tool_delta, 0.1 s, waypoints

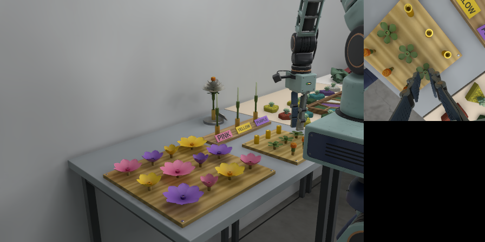R 394 416 1169, 0 100 -1, -27 1 96, 23. Base. Camera 475, -1 32 95, 100 4 0

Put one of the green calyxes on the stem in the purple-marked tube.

R496502501500500500500 B500500500
